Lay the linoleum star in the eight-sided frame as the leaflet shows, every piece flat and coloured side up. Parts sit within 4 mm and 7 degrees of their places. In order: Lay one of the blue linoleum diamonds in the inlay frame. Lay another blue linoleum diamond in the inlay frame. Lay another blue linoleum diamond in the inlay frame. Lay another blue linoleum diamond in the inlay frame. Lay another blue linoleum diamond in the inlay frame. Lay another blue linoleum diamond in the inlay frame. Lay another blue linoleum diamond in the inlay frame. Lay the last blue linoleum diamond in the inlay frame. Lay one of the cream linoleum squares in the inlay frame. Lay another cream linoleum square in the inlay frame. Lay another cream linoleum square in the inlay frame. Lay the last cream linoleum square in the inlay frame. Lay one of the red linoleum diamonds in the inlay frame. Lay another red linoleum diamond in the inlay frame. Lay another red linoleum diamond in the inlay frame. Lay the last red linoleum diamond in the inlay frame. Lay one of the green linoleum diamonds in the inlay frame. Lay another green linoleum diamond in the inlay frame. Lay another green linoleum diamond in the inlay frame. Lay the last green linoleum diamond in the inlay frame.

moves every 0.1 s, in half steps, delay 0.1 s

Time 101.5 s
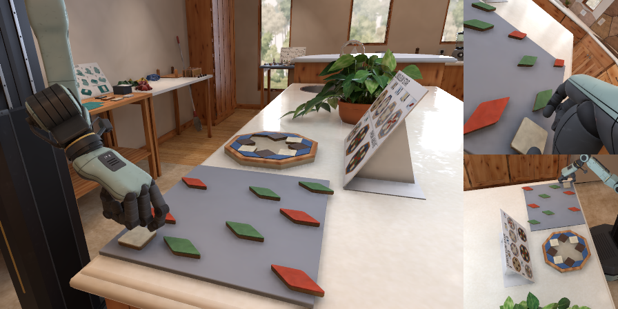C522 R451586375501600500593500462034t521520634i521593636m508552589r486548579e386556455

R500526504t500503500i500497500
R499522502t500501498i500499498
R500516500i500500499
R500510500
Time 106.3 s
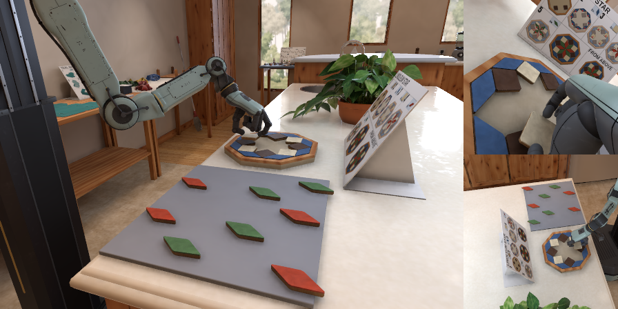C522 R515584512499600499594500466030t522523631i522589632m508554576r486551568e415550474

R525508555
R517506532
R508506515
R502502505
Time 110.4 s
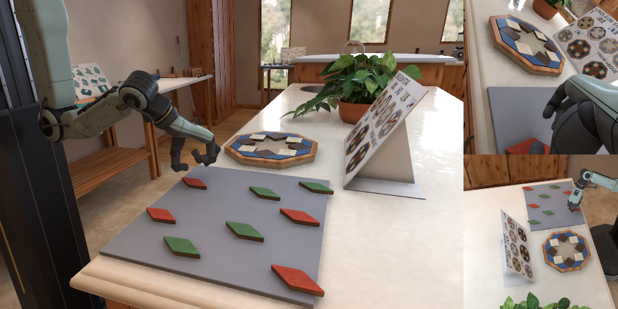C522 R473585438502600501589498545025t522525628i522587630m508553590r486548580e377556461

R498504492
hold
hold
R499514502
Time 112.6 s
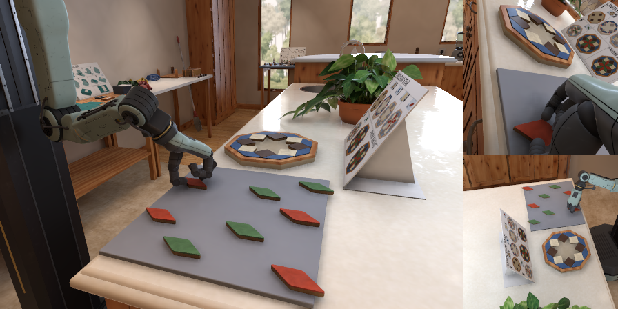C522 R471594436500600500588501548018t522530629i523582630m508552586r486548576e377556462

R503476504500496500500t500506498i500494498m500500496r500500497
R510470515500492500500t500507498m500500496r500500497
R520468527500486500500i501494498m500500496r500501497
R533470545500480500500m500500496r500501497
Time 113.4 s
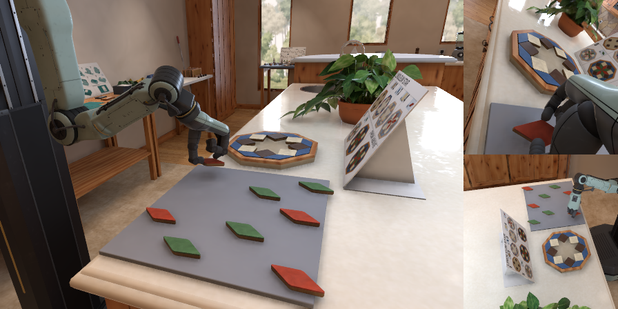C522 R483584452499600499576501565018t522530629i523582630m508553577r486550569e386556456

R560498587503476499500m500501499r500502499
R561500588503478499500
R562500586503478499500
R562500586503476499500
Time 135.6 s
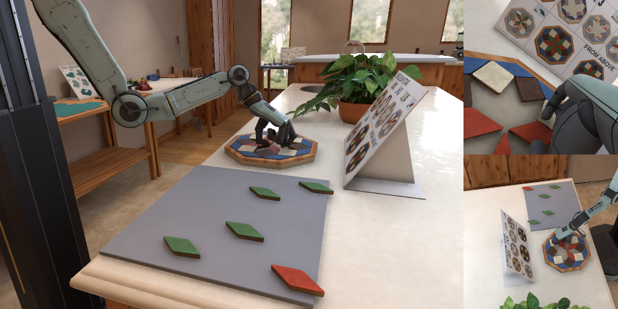C522 R533587489500600500593500463023t522527629i522585631m508553585r487549576e423548469

R497480442500524500500
R496486420500528500500m500500502r500500502
R493492403500530500500
R494494394499532502500m500500501
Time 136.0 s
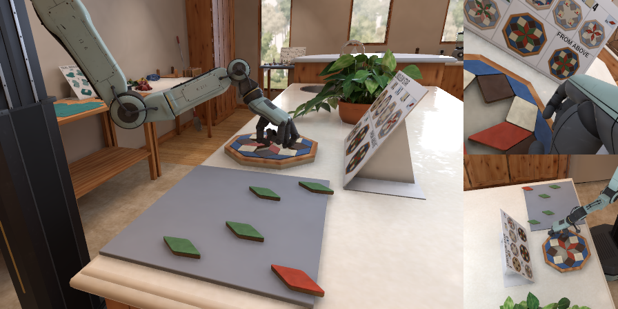C522 R532584473500600501583500445024t522526629i522587631m508553589r487548579e423549465

R493496391497532501500
R493500391497530501500
R493502391500530500500
R493500391500530500500
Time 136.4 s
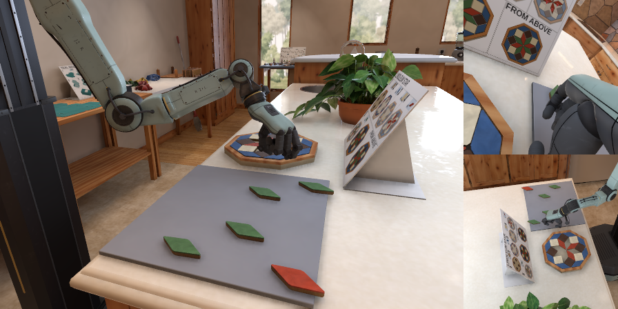C522 R530584448500600501568501426025t522526629i522587631m508553589r487548579e424549459

R493500391497530501500
R495500392497530501500
R494500394498530499500
R492498393498530499500
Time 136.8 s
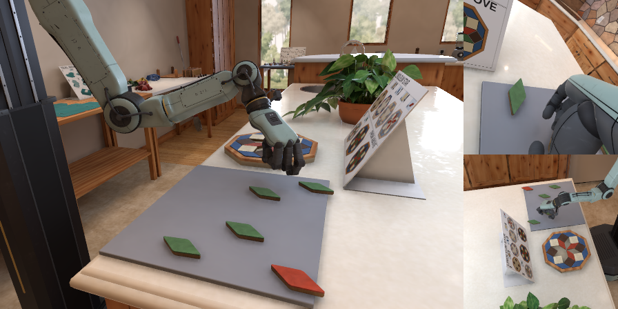C522 R529584427500600501552501414025t522526629i522587631m508553589r487548579e426548455

R492500393497530501500
R493500391497530501500
R493500391500530500500
R495498392500530500500
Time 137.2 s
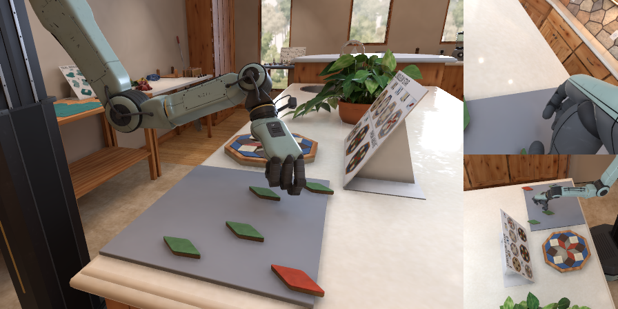C522 R527584403500600501530501405025t522526629i522587631m508553589r487548579e431545448

R495500392497530501500
R492500393497530501500
R492498393498530499500
R495498392498530499500
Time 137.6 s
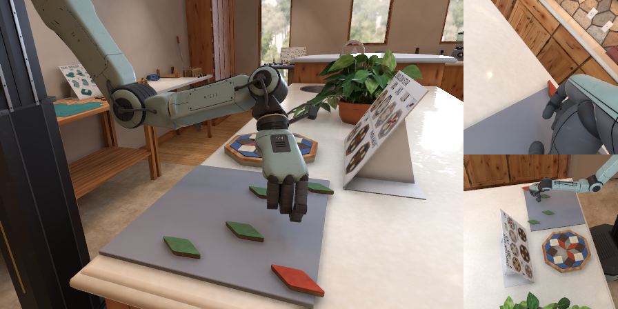C522 R525584376500600501504501400025t522526629i522587631m508553589r487548579e440538435

R495500392498530499500
R494504394498530499500
R494506410499530502500
R496506427497528501500
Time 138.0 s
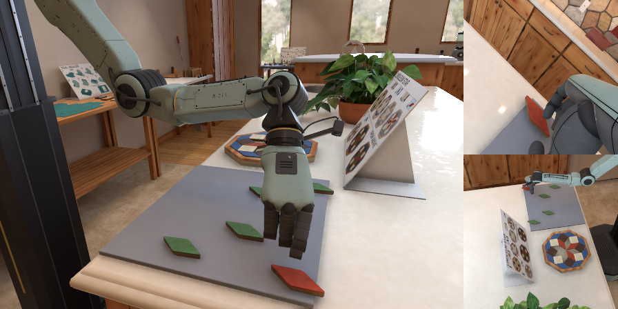C522 R524585353500600501481501402025t522526629i522587631m508553589r487548579e449527423

R498508449498522499500
R498508470498516499500
R500502487
R501500498
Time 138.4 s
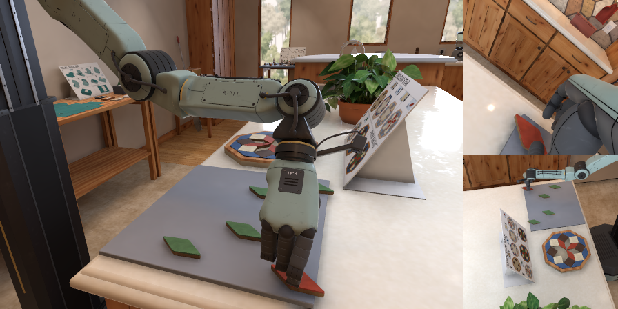C522 R524586345500600501469500405025t522526629i522587631m508553589r487548579e454519417

R499500502500500500500
hold
R502502501
R504514502
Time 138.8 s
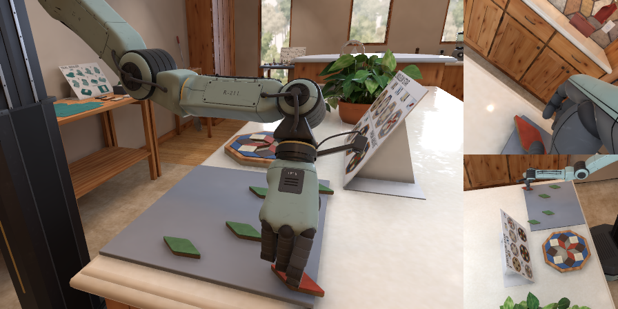C522 R524586345500600500469500405025t522526629i522587631m508553589r487548579e455519417

R505524503
R504526502
R502524501t500502500i500498500
R499518502t500502499i500498499
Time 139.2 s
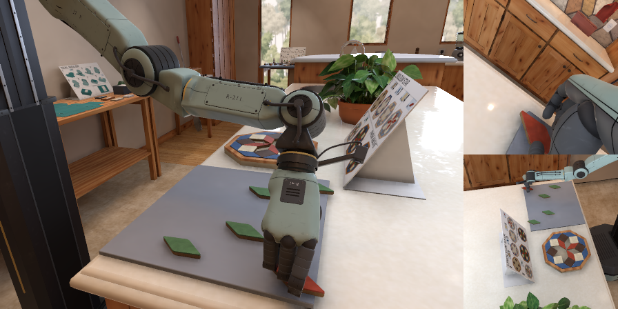C522 R524592345500600501469500405024t522526629i522587631m508553589r487548579e456516417

R500512500t501504499i501496499m500500498r500500498
R498506499t500500499i500499500m500500501r500500501
Rt500502500i500498500m500500499r500500499
R500500500t500499500i500501500m500500501r500500501
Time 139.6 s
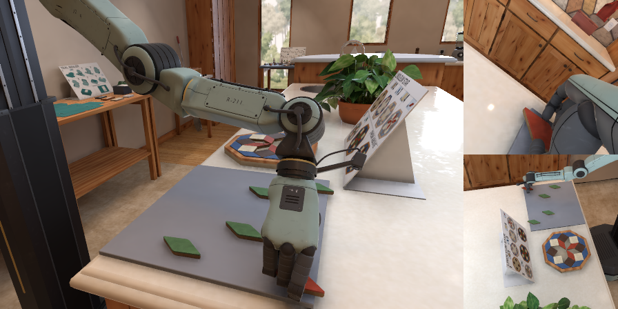C522 R524594345500600501469500405020t522529628i523584630m508553589r487548579e457516416

Ri500499500
Rt500503500i501496500
Rt500504500
Rt500504500i501496500
Rt500501500i500499500
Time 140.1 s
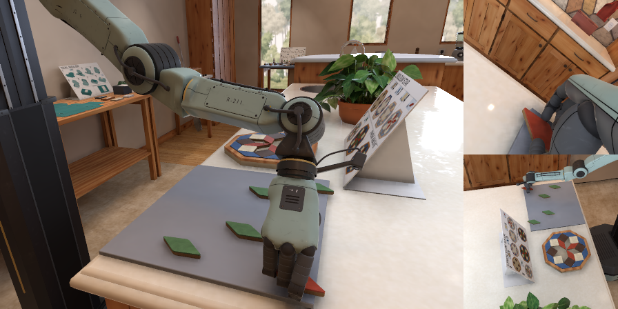C522 R524593345500600500469500405018t522530629i523582631m508553589r487548579e457516416

Rt500503499i500497499m500500498r500500498
Rt500505498i500495498m500500496r500500496
hold
Rt501506498i501493498m500500496r500500496
R499490502m500500496r500500497
R500478504500498500500m500500496r500500497
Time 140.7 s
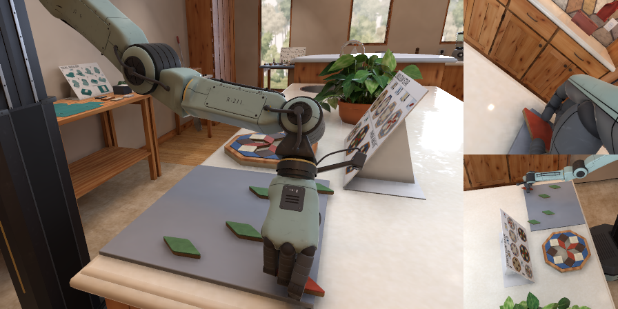C522 R524594345500600500469500405018t522530629i523582631m508553585r487549575e457516416

R503468515500494500500m500500496r500501497
R504466530500492500500
R505470553500490500500m500500496r500501497
R510476574500488500500
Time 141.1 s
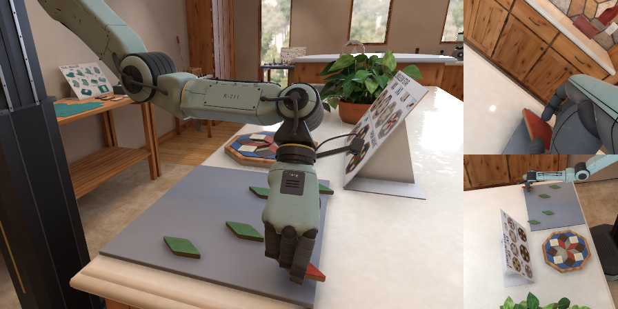C522 R525587349500600500472500404018t523530629i523581631m508553580r487549571e454521420

R512486591500488500500m500501497r500501497
R515494599500488500500
R514498603500486500500
R513500602502486501500m500501499r500501499
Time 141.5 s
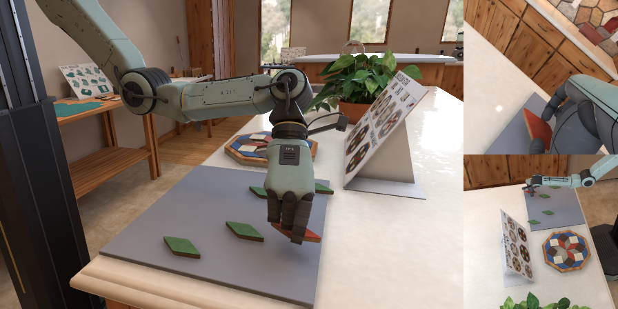C522 R527584368501600500481500402019t523530629i523581631m508554577r487550568e449531431

R513500602502488501500
R514500601502488501500
R514502601502488501500
R515502602500488500500
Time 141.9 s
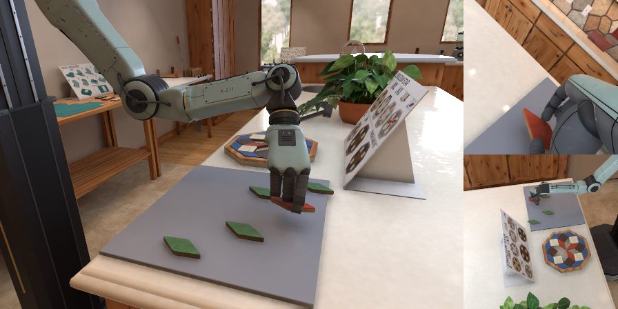C522 R530583390500600500491500400019t523530629i523581631m508555576r487551567e445536441

R515500602500486500500
R513500602502486501500
R513500602502486501500
R514500601502488501500
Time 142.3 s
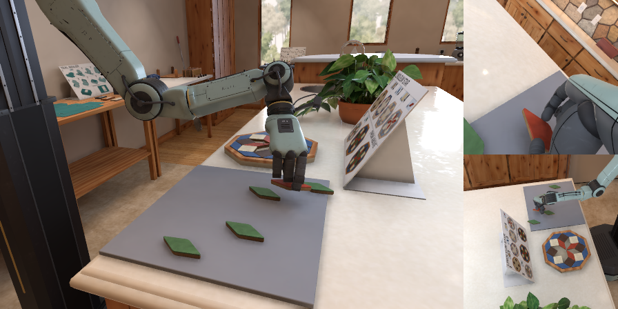C522 R533584416500600500503500400019t523530629i523581631m508555576r487551567e443539453

R514500601502488501500
R514500601500486500500
R514500601500486500500
R514500601502488501500
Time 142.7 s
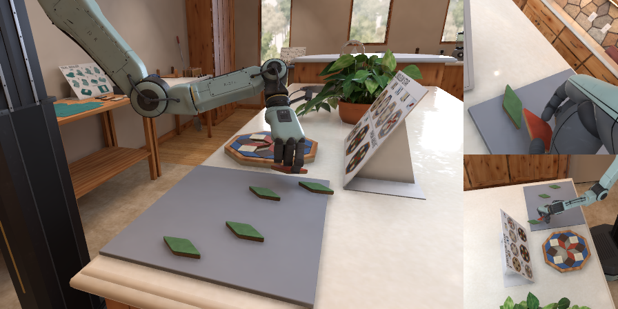C522 R536584436500600499512499401019t523530629i523581631m508555576r487551567e443538460

R512500600502488501500
R514498601503486499500
R514500601503486499500
R514500601500488500500
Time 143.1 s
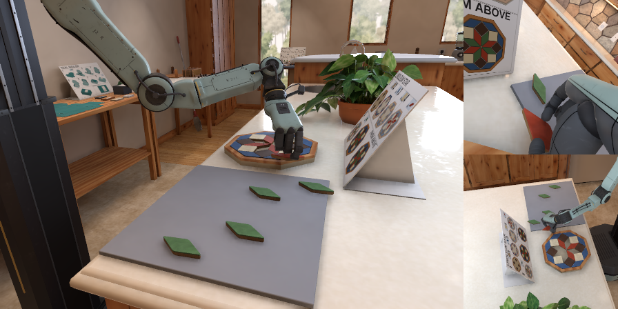C522 R539584459500600500521500402019t523530629i523581631m508555576r487551567e445536469

R513498602500488500500
R513500602502486501500
R514502601503486499500
R513502598503488499500
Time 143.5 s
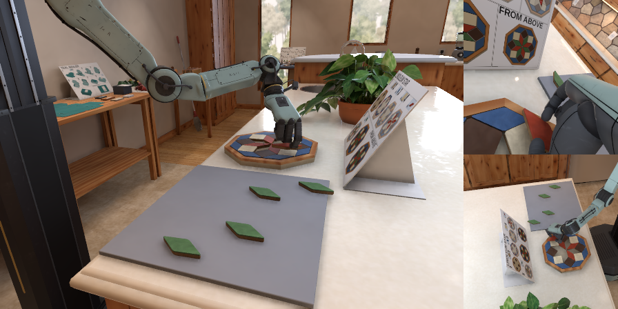C522 R542584484499600499532500405019t523530629i523581631m508555576r487551567e449530482

R511506588502488501500
R510508574500486500500
R507508549501488498500
R504506530503494499500
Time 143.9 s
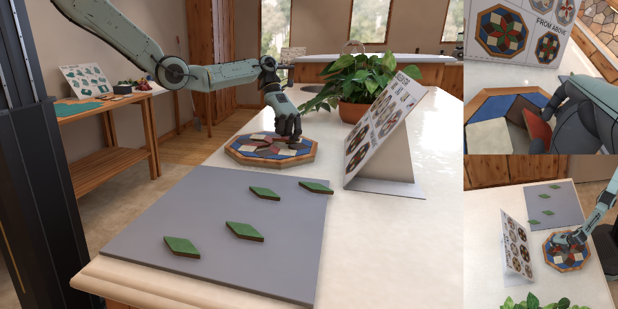C522 R544585503500600499541499409019t523530629i523581631m508555576r487551567e452524490

R501504512
R501500503500498500500
R500500500
hold
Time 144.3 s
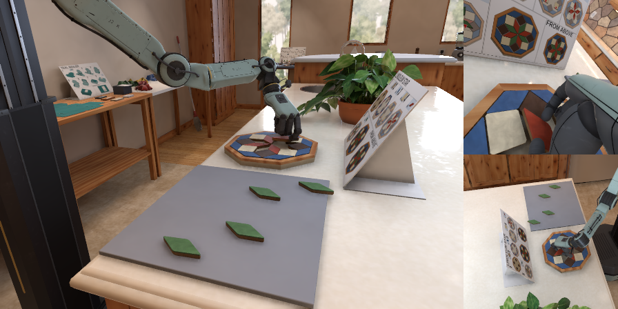C522 R545586505500600500543500410019t523530629i523581631m508555576r487551567e452523491

hold
R499506497501500498500
R498512495
R498514495
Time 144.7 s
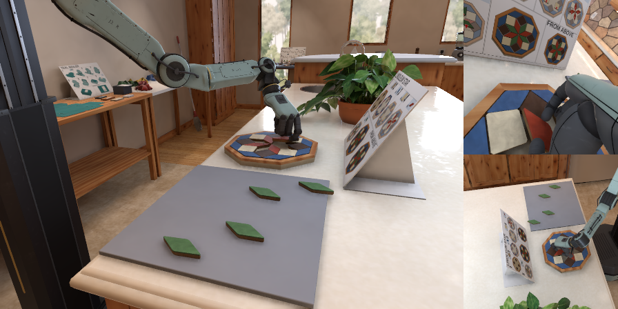C522 R545587505500600500543500410019t523530629i523581631m508555576r487551567e452524491

R499514497t499507497
R503512499
R506508501t499505498i501495498
Rt500502499i500498499
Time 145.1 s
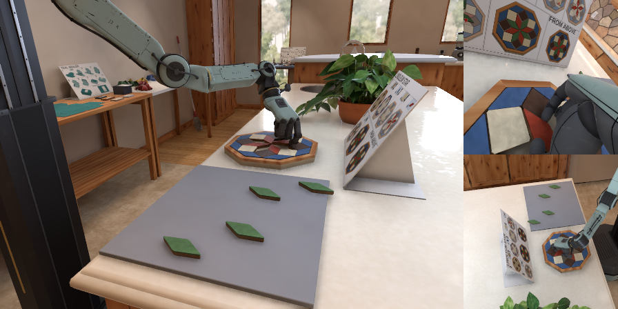C522 R545590505500600500543500410019t522530629i523582631m508555576r487551567e452523491

R500502500t501499500i500500499
Ri500501500
Rt501498500
Ri500502500
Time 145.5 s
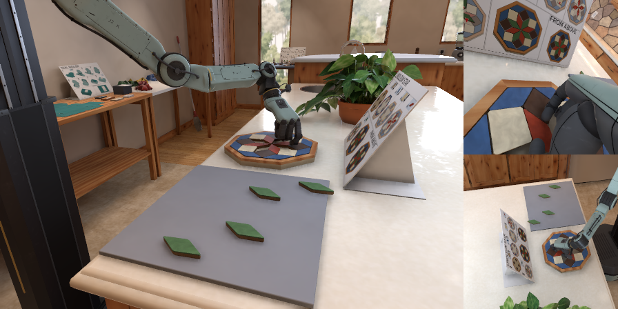C522 R545590505500600500543500410021t523528629i523582631m508555576r487551567e452523491

R500500500t500498500i499503500
Rt500499500
hold
R501492498
R497484496t500499500i500503501
R492478486502504501500t500498500i500503500m500499505r500498504
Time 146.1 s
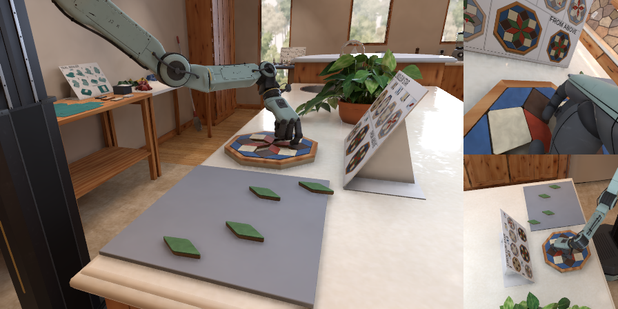C522 R545590505500600500543500410023t523527629i522585631m508555576r487551567e452523491

R486478472500508500500i500502500m500498509r500497507
R475480450500510500500m500498509r500497508
R465484431500512500500m500499508r500499507
R456490417500514500500m500500505r500500505
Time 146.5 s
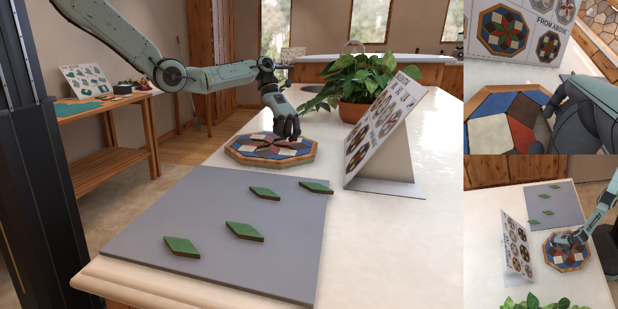C522 R541585496501600501538500407025t523525629i522587631m508552585r487548575e446531484

R452496408500514500500m500500504r500500504
R451500405499512502500r500500502
R451500405499514502500
R451502405499514502500
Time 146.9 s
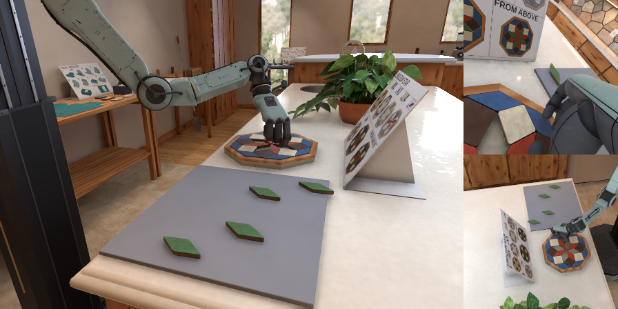C522 R531583476501600501528501404025t523525629i522587631m508552589r487548579e436541473

R451502405499512502500
R450500404499514502500
R451500405497514501500
R450502407497512501500
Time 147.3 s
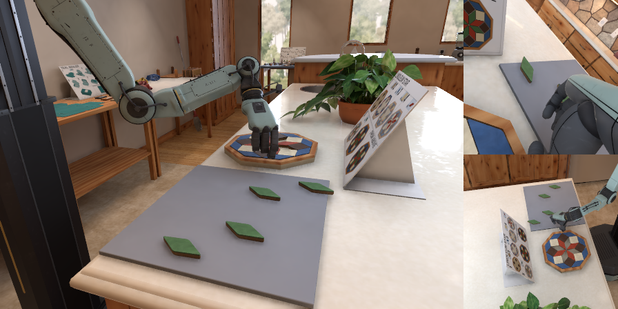C522 R520584455501600501518501402025t523525629i522587631m508552589r487548579e427547464

R450502407499512502500
R451500405499514502500
R451500405498514499500
R452500408498512499500
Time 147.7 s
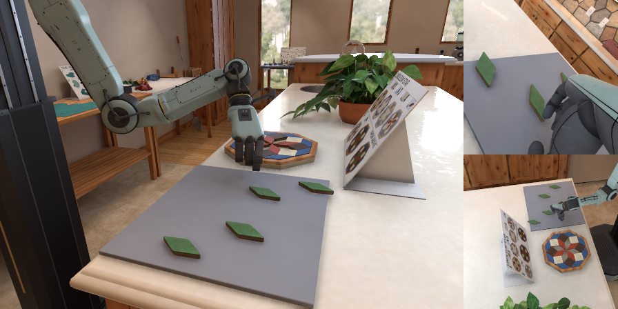C522 R509584434500600501508501400025t523525629i522587631m508552589r487548579e418551457

R450500407497514501500
R451500405497514501500
R453500406499512502500
R452500408499512502500
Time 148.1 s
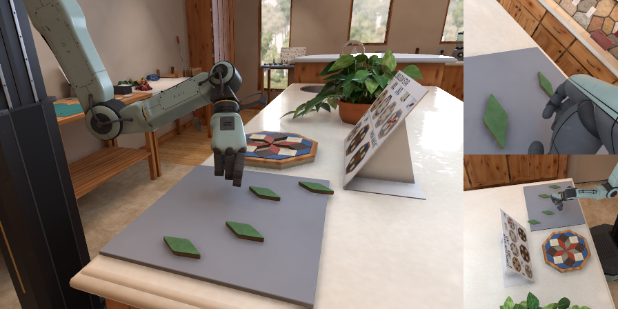C522 R499584415501600501500501400025t523525629i522587631m508552589r487548579e413552453

R452500408497514501500
R451500405497514501500
R451500405498512499500
R451502405498512499500
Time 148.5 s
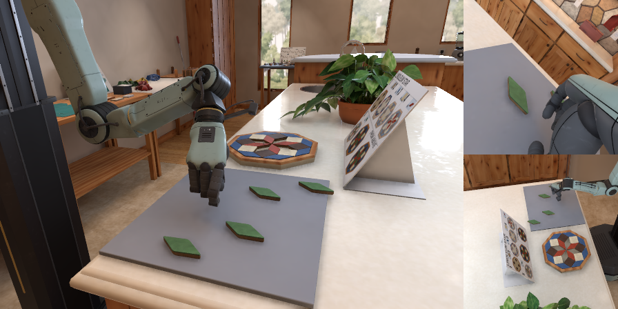C522 R488584395500600501490501401025t523525629i522587631m508552589r487548579e409553449

R452504408497514501500
R458506418497514501500
R466508432497512501500
R477508454497510501500
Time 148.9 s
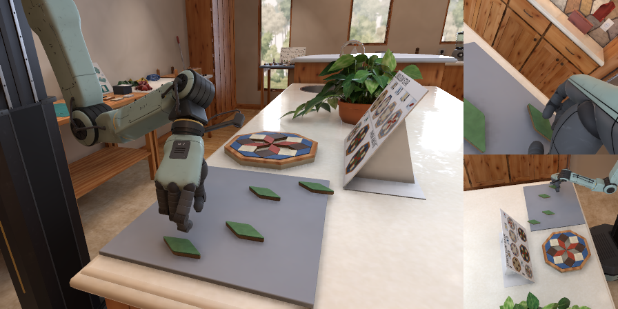C522 R478585375501600501480501402025t523525629i522587631m508552589r487548579e407553444

R487508473498508499500
R495504488
hold
R500500500499500502500
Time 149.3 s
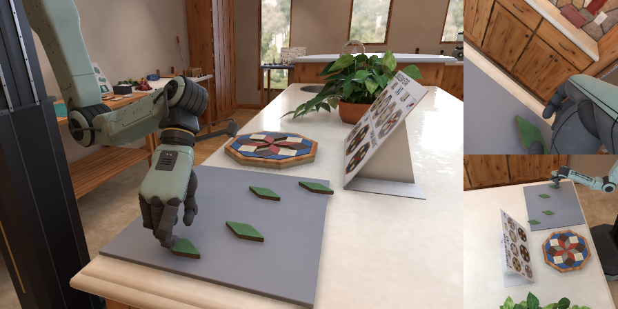C522 R474586367501600500474501403025t523525629i522587631m508552589r487548579e407553442

hold
R502502501
R502514501500496500500
R503526499499492502500
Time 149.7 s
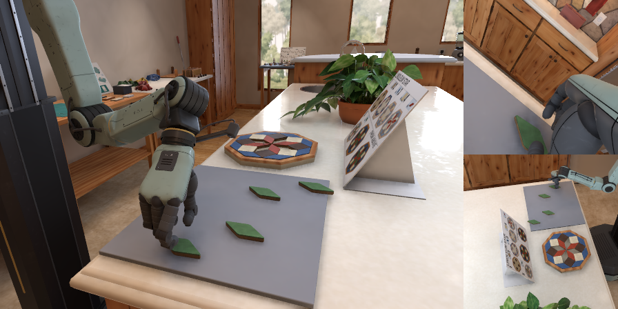C522 R474586367500600500474500403025t523525629i522587631m508552589r487548579e408553442

R503528499
R502524501t499502500i500498500
R500520500i500498499
R500514500t500504499i501496499m500500498r500500498
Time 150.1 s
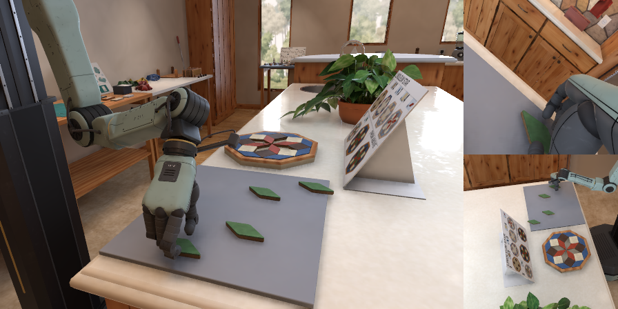C522 R474593367499600500478500403024t522526629i522586631m508552589r487548579e406553443

Rt500500499i500499500m500501500r500500501
Rt500501500i500498500r500501500
Rt500499500m500500501r500500501
Rt500503500i500496500
Rt500504500i500495500
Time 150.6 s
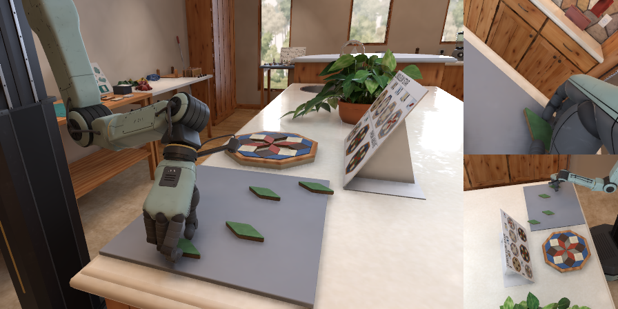C522 R474594367500600500478500402021t522528629i523584630m508553589r487549579e406553443

hold
Rt501500500i500499500
Rt500502499i500497499m500500498r500500498
Rm500500496r500500496
